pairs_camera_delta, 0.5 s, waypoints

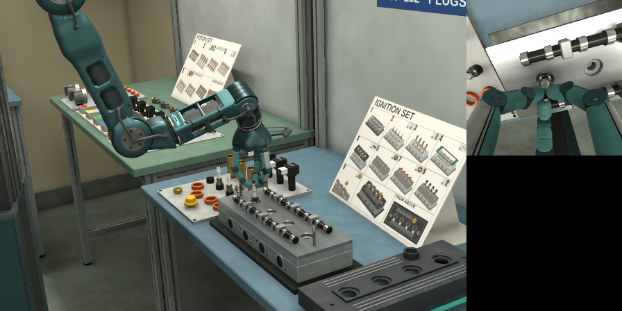R 53 66 1636, 6 95 32, -30 32 -90, 7, tips 0 -9 150, 11 6 149, -12 7 151. Base. Camera 715, -6 -94 -33

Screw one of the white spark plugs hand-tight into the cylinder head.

position x=+1 y=+0 z=+1 rotation rx=-2.3 ry=-38.3 rz=-13.3 grip=-7 thumb thumb_x=+0 thumb_y=+6 thumb_z=-2 index index_x=-9 index_y=-5 index_z=-4 middle middle_x=+11 middle_y=-7 middle_z=-7 | base forward=+0 left=+0 turn_left=+0.0
